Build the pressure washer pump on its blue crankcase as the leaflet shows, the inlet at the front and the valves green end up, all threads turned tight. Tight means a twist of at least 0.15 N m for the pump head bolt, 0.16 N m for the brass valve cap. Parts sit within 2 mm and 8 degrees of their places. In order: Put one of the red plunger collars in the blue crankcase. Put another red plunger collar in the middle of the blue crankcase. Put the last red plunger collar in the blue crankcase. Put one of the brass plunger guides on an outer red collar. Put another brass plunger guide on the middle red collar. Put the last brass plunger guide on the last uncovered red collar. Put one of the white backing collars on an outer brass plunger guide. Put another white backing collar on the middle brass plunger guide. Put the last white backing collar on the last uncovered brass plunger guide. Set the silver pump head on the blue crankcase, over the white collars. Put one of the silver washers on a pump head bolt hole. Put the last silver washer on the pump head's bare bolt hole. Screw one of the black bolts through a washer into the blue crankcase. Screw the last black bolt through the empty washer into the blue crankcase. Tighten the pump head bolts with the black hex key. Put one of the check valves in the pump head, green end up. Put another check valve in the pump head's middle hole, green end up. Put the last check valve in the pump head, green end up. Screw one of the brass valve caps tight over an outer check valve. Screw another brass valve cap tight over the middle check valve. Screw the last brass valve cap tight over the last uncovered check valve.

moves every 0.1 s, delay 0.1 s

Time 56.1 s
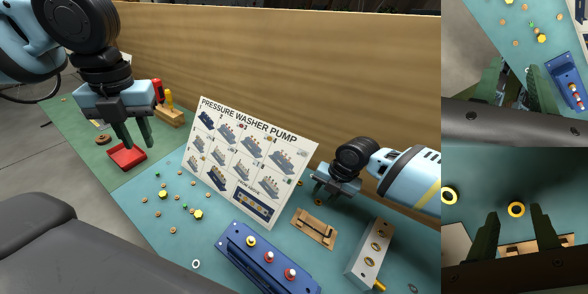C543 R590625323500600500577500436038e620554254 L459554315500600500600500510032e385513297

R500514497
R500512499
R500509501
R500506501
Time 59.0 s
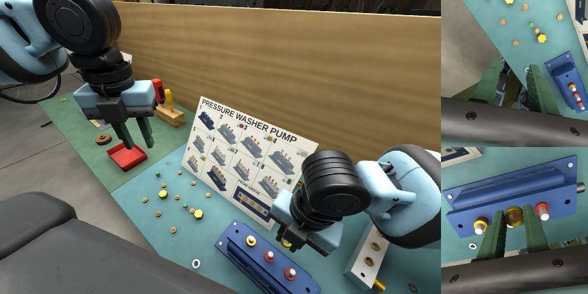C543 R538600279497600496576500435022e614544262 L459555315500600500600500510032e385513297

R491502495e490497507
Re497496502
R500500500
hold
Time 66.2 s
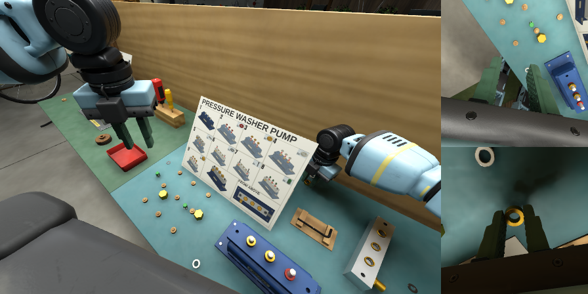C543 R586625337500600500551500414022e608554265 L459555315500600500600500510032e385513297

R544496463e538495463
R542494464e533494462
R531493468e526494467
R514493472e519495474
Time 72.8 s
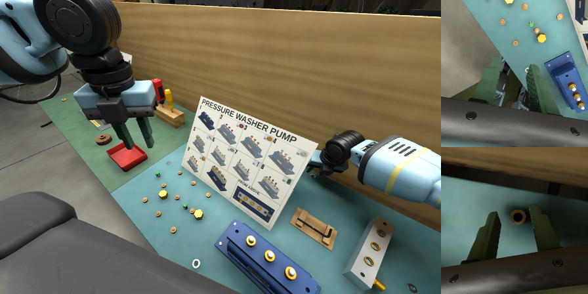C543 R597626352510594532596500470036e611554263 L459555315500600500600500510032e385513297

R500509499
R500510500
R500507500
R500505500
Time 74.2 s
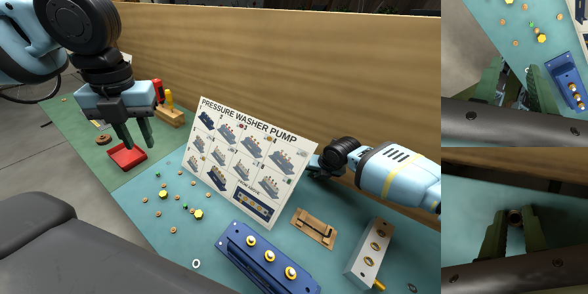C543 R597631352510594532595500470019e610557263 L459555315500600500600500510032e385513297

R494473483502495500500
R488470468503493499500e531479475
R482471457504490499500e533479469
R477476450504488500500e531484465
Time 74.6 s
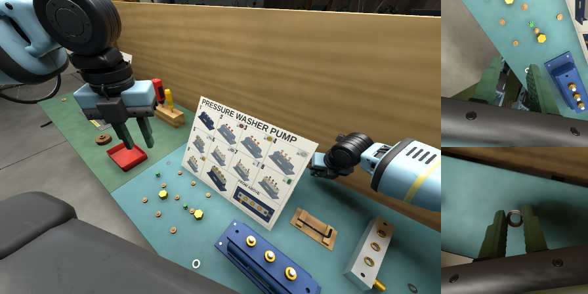C543 R595622346509593535597500475019e619550256 L459555315500600500600500510032e385514297

R473478448503488500500
R468478449502488500500
R462478452501489500500
R458478455499489500500e505488493
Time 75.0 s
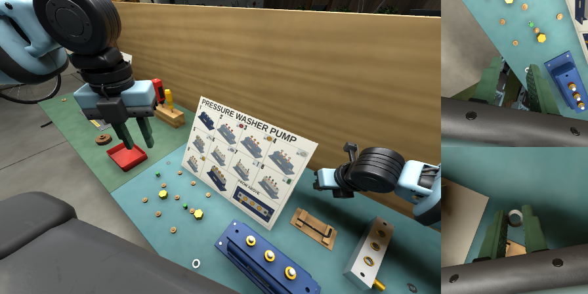C543 R584611325503591542600500492019e630545242 L459555315500600500600500510032e385513297

R451480462497490500500e495486509
R445483470496491499500e485489524
R442488483495492499500e475491536
R443493495495493500500e467493541
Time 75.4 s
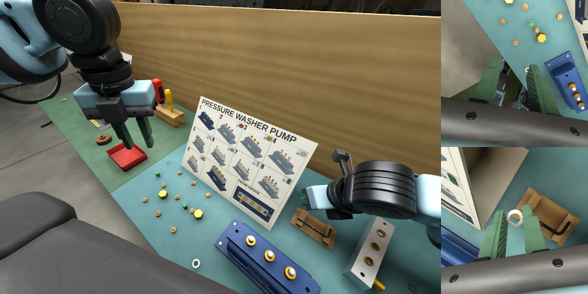C543 R561600306496592540600500509019e628540245 L459554315500600500600500510032e385513297

R456496501496495500500
R471498501497496500500
R486498500
hold
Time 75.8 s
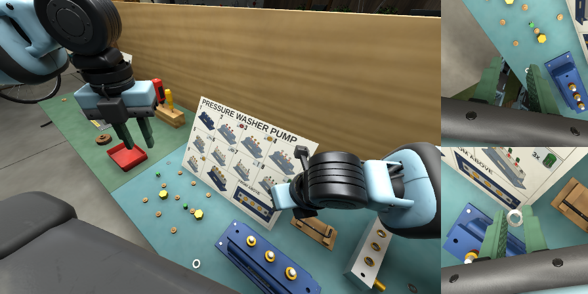C543 R543598304494594534599500517019e617538259 L459555315500600500600500510032e385513297

R500500500500500500500
hold
hold
hold
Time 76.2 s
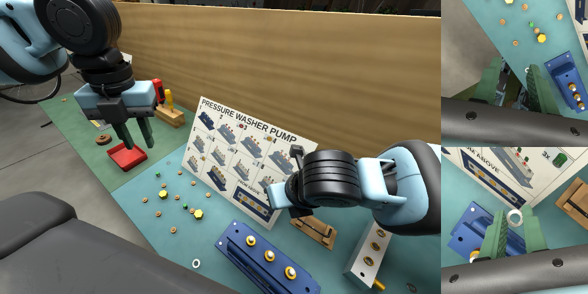C543 R540598305494594534598500518019e616538260 L459555315500600500600500510032e385513297

B500501499
B498505495
B495510488
B491516481
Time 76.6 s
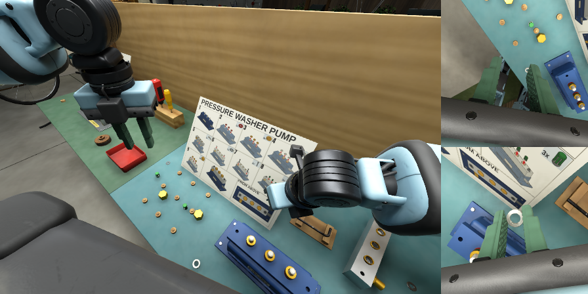C543 R540598305494594534598500518019e615538261 L459555315500600500600500510032e385513297

B489522475
B487527470
B486531465
B485533462
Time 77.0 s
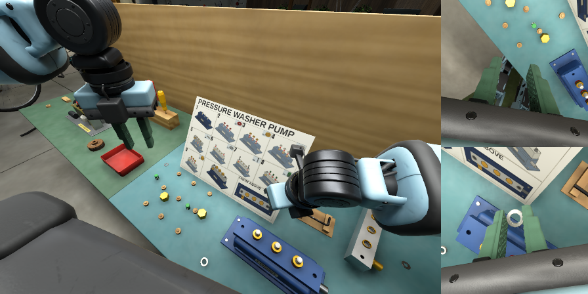C543 R540598305494594534598500518019e617538262 L459555315500600500600500510032e386513296

B484534460
B483535460
B484534461
B485533462
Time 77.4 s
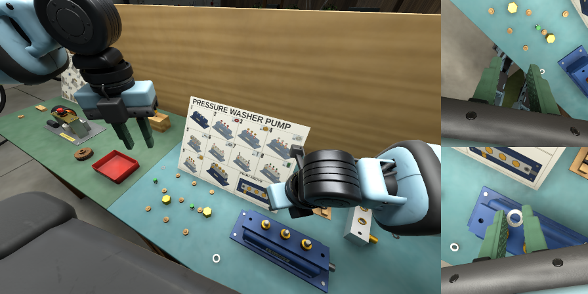C543 R540598305494594534598500518019e617538262 L459555315500600500600500510032e386513296

B486530465
B488526470
B490521476
B492516482
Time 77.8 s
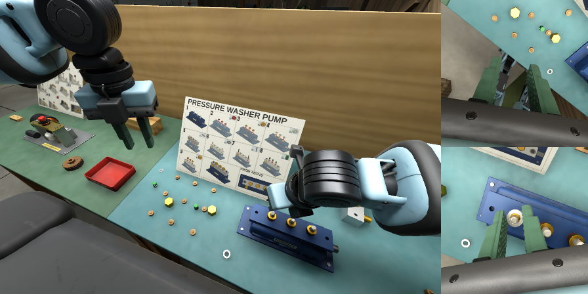C543 R540598305494594534598500518019e617538261 L459555315500600500600500510032e386513296

B495510488
hold
hold
hold
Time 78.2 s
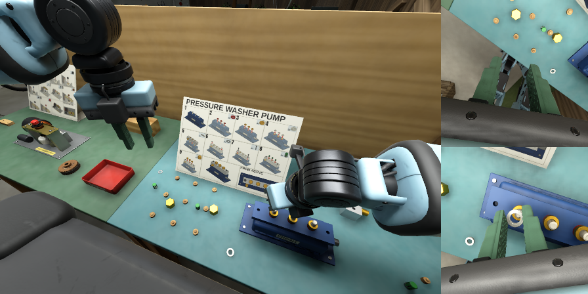C543 R540598305494594534598500518019e616538260 L459555315500600500600500510032e386513297

hold
hold
R499508499
R499515499
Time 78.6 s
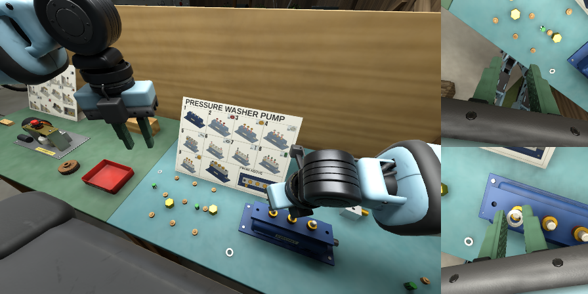C543 R540598305494594534598500518019e616538260 L459555315500600500600500510032e385513297

R500514500
R500510500
R500509500
R500509500
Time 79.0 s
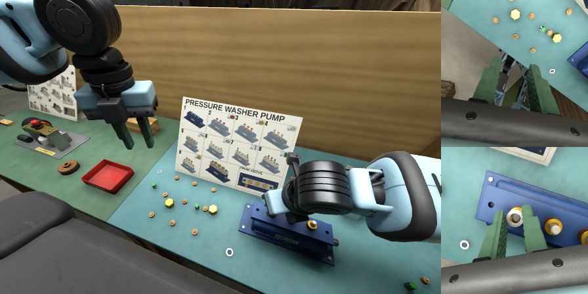C543 R540604304494594534598500518019e615541260 L459555315500600500600500510032e385513297

R500510500
R500513500500500500512
R499509500
hold
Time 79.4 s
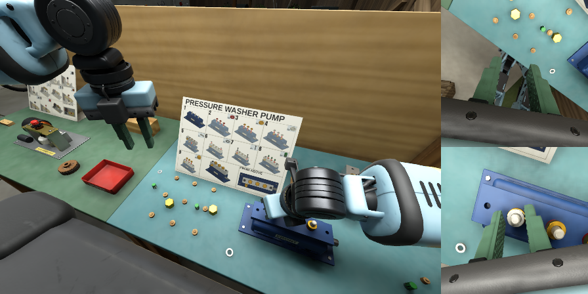C543 R540609304494594533598500518031e615544260 L459555315500600500600500510032e385513297

hold
hold
hold
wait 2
R500492500
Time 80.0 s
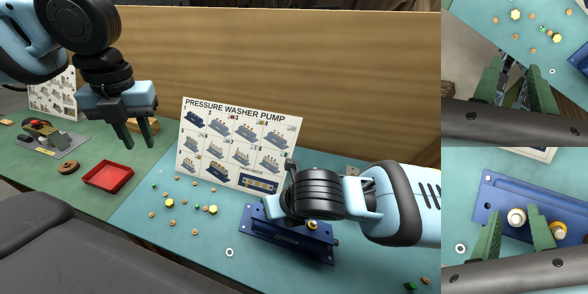C543 R540609304494594534598500518031e615545260 L459555315500600500600500510032e385513297

R499483499
R493480494498501500500
R483484488495502499503e486486512
R469498478491504498500e471493523
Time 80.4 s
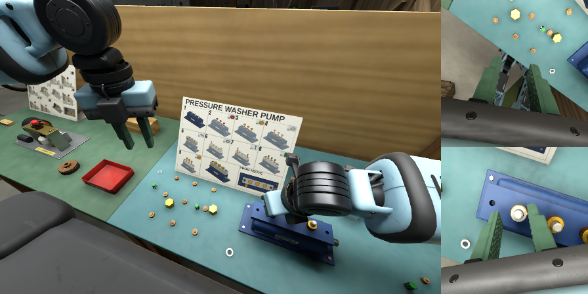C543 R539603303494594533598500517031e615541261 L459555315500600500600500510032e385513297

R458513471488506498500e461506528
R453525469487507499500e455518528
R454532471487507499500e454524524
R462539476488506499500e460529517
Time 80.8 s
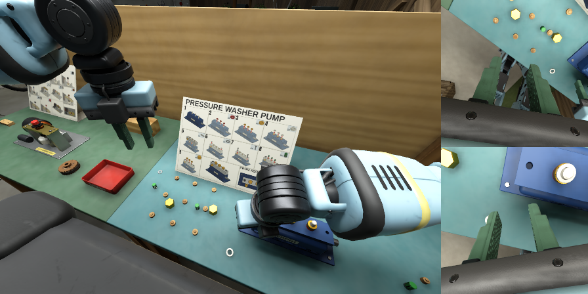C543 R522607292498598518600500509034e599543272 L459555316500600500600500510032e385513297

R471540482489505500500e469530509
R484532490492504500500
R494522496496502500500
R499511499498501501500
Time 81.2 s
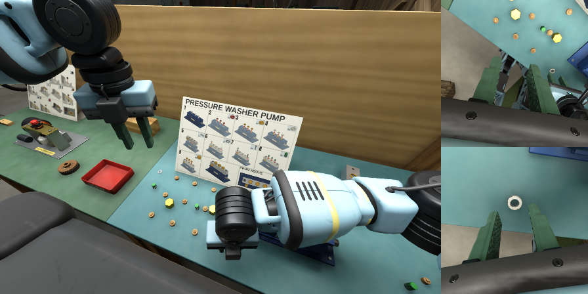C543 R509623283501600501600499501034e585555277 L459555315500600500600500510032e385513297

hold
hold
R500500500
R500501500
R501506500
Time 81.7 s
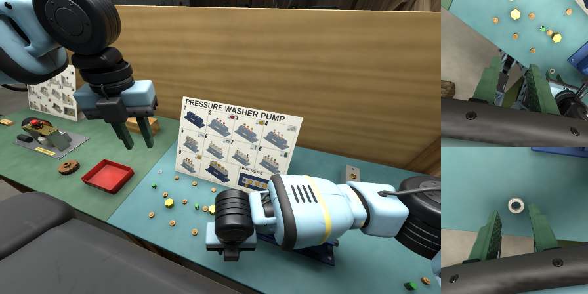C543 R509625283500600500600500500034e584557276 L459555315500600500600500510032e385513297

R502510501
R502512501
R501511501501500500500
R500507500
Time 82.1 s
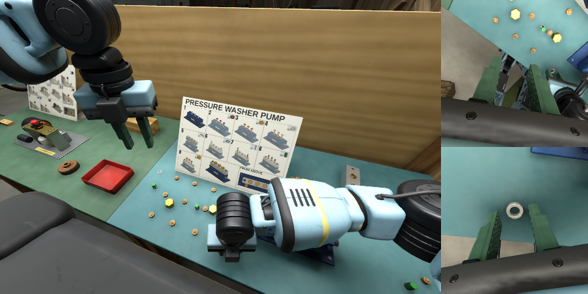C543 R509629283500600499600500500034e585559276 L459555315500600500600500510032e385513297

R499504500
R500503500
R500501500
hold
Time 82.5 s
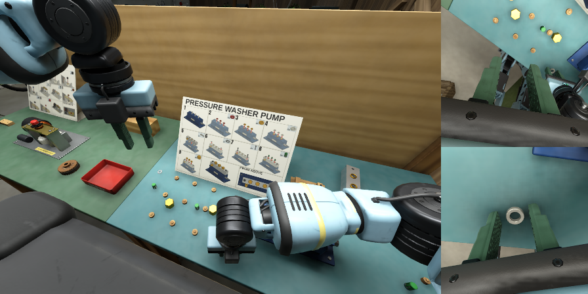C543 R509632283500600500600500500034e584560276 L459555315500600500600500510032e385513297

R500500500500500500475
hold
hold
hold
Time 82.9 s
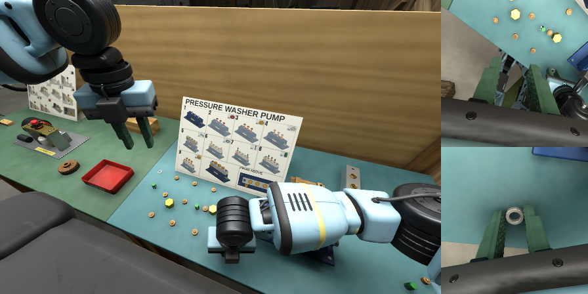C543 R509632283500600500600500500020e584560276 L459555315500600500600500510032e385513297

hold
hold
R500491500
R502480500500501500500
R510466502499502500500e511478500
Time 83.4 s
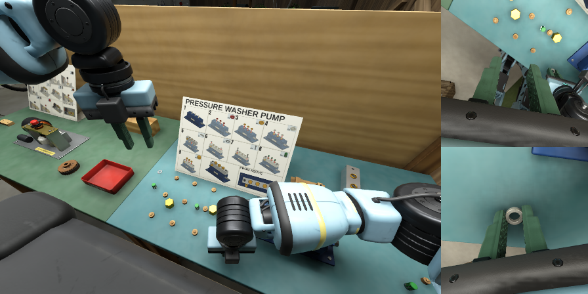C543 R509630283500600500600500500019e585560276 L459555315500600500600500510032e385513297

R521456505499504500500e521470497
R535455510499505500500
R546460513499505500500
R551463515499505500500
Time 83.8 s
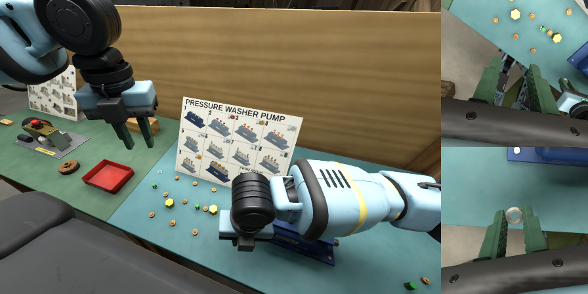C543 R516615285500600500600500496019e595549274 L459555315500600500600500510032e385514297

R552467516500506499500
R552481518500505499500
R548495520500504499500
R537502517501504500500
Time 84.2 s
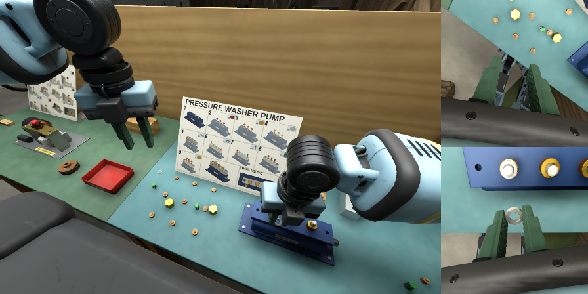C543 R541600293500600499599500487019e612541263 L459555315500600500600500510032e385513297

R523504512
R510503506e504498496
hold
hold
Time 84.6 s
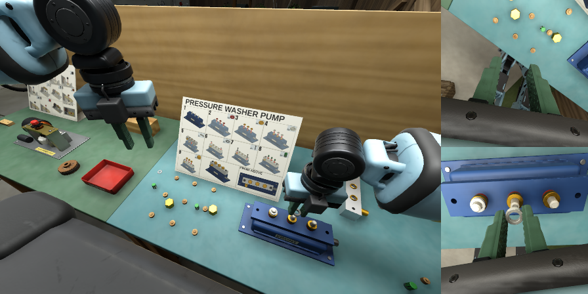C543 R553601299499600500599501483019e618541258 L459555315500600500600500510032e385513297

hold
R500505500
R500510500
R500510500
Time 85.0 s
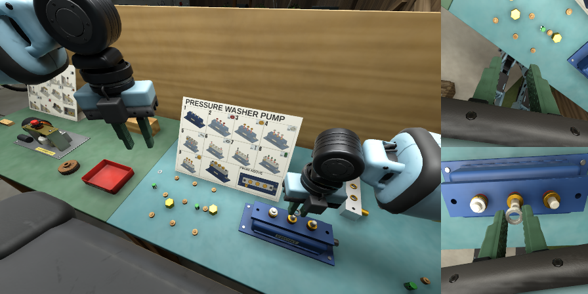C543 R553602299500600500599500483019e618541258 L459555315500600500600500510032e385513297

R500508501
R500509500
R500510500
R500510500
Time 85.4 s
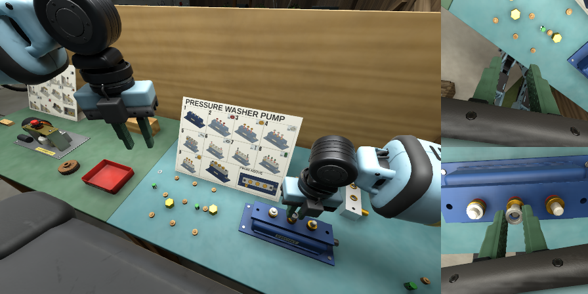C543 R553605299500600500599500483019e618544258 L459555315500600500600500510032e385513297

R500511500500501500512
R500506500
R500502500500500500500
hold
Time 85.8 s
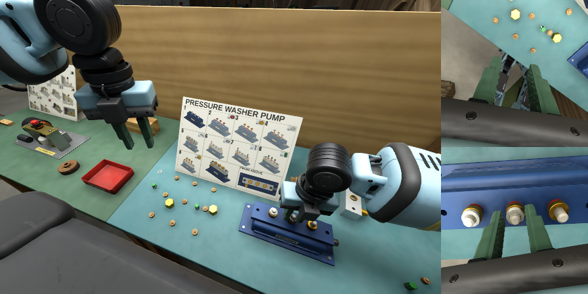C543 R553610299500600500598500483031e618546258 L459555315500600500600500510032e385513297

hold
hold
hold
R500491500
R501483499
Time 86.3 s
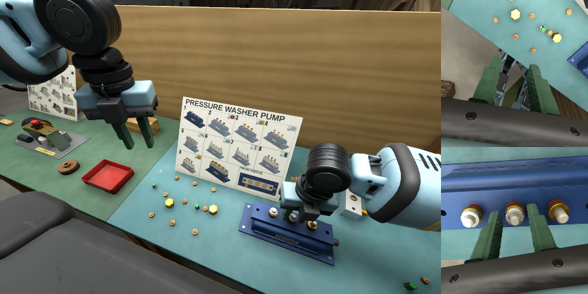C543 R553610299500600500599500483031e618546258 L459555315500600500600500510032e385513297

R507481492
R515483482499500500504
R526491470e525491471
R536501460499499500500
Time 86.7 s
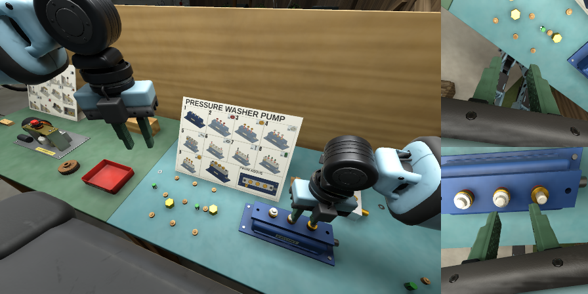C543 R557602293500600500599500483035e622542254 L459555315500600500600500510032e385513297

R541508455
R544512456
R546514459499500500500
R546515461
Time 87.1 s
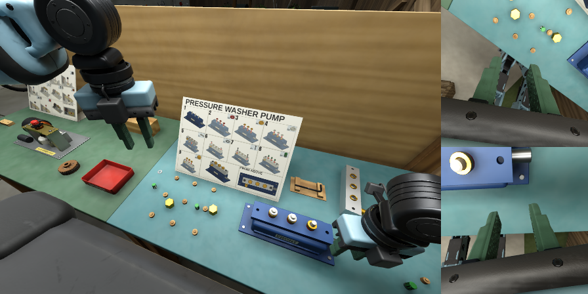C543 R576605274499600499599500484035e636543232 L459555315500600500600500510032e385514297

R547516462
R548517463
R548517464
R547518465
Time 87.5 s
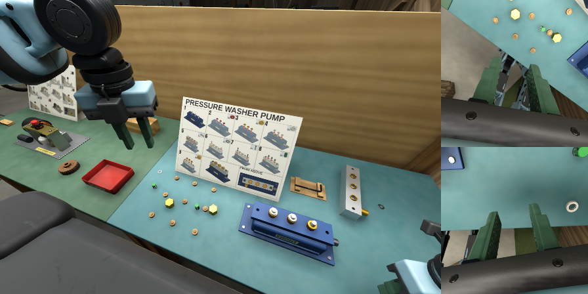C543 R594612259499600499599500484035e643545201 L459555315500600500600500510032e385514297

R544521467501501499500
R537524472
R524522483
R511518493
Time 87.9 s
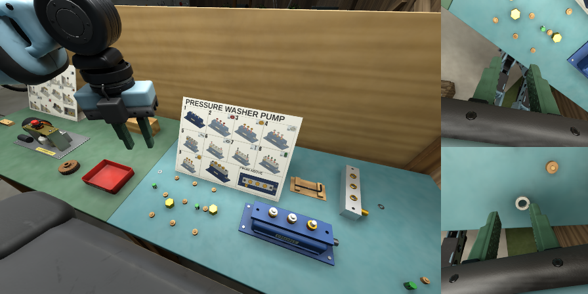C543 R613621245500600500599500483035e640543176 L459555315500600500600500510032e385514297

R503510498
hold
R500500500
hold
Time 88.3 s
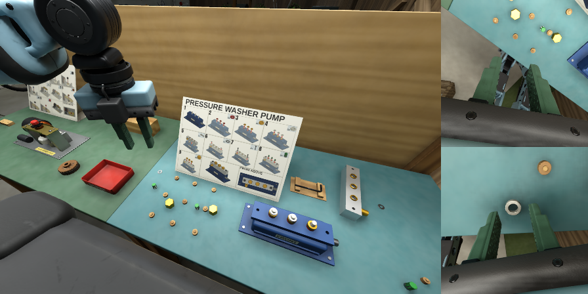C543 R616626243500600500599500483035e639543175 L459555315500600500600500510032e385513297

hold
R499505501
R498510501
R499511500
R500510500
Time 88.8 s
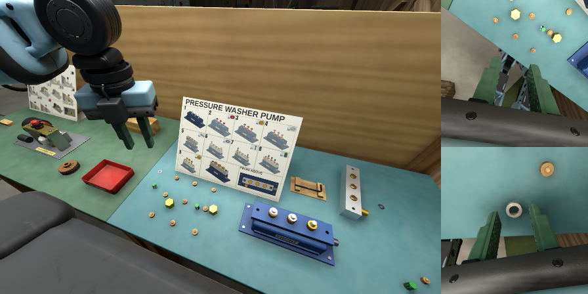C543 R616627243500600500599500483035e640544176 L459555315500600500600500510032e385513297

R500508500501500500500
R500505500
hold
hold
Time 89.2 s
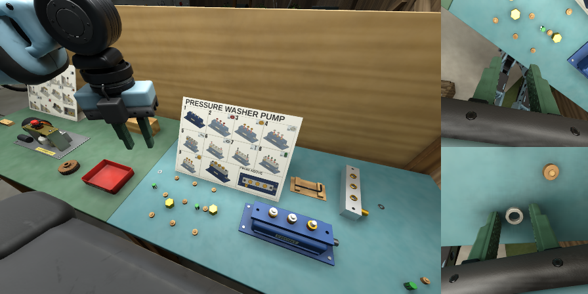C543 R616632243500600500599500483035e640545177 L459555315500600500600500510032e385513297

R500500500500500500474
hold
hold
hold
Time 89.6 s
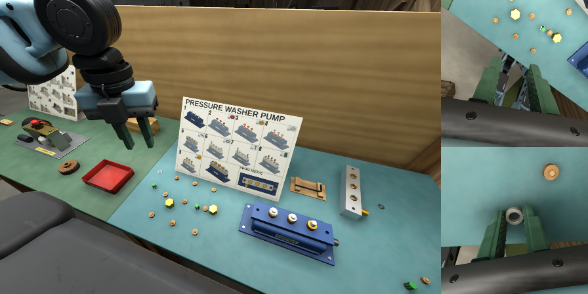C543 R616632243500600500599500483020e640545177 L459555315500600500600500510032e385513297

hold
hold
R499492500
R498482502
R492470508
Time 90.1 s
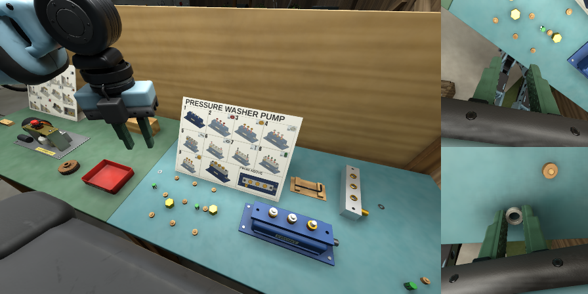C543 R616629243500600500599500483019e640544176 L459555315500600500600500510032e385513297

R484461515
R473461526500500500500
R465468535e509499550
R461472540
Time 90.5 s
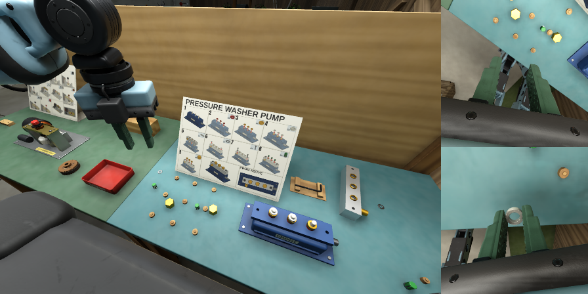C543 R609615250500600501599500483019e641544182 L459555315500600500600500510032e385513297

R461474541
R460476540
R459477540
R458483541e484491565
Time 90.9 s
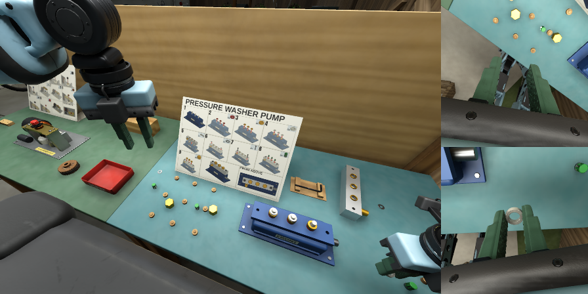C543 R589602270501600500599499483019e642542210 L459555315500600500600500510032e385513297

R458490542e478492564
R460499541e475498557
R463507537e474504549
R474507527e480503533
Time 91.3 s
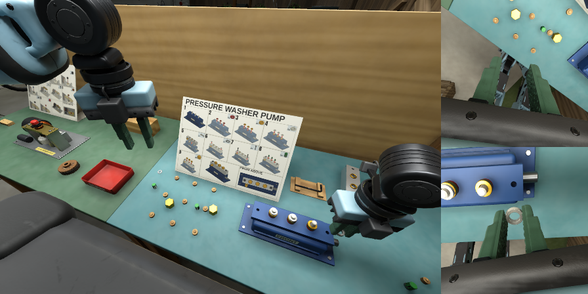C543 R571599288501600500599499483019e633539238 L459555315500600500600500510032e385514297

R485506516500500501500
R493502507
hold
hold
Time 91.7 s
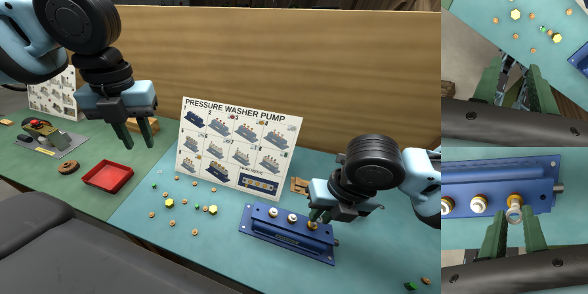C543 R565601294500600500598500483019e626540248 L459555315500600500600500510032e385513297

hold
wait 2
R501505500
R501509501
R501509501
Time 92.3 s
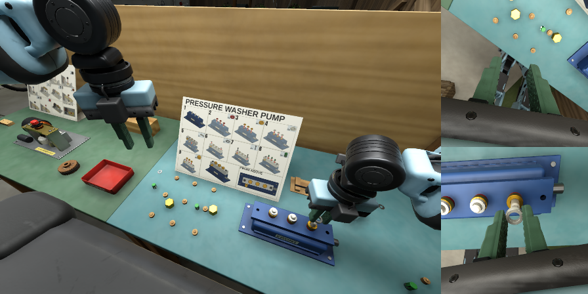C543 R565602294500600500599500483019e627541248 L459555315500600500600500510032e385513297

R500508500
R500508500
R500509500
R500510500
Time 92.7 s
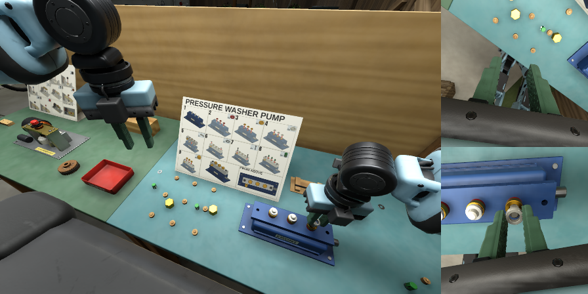C543 R565606294500600500599500483019e626543248 L459555315500600500600500510032e385513297

R500511500500500500512
hold
R500502500
hold
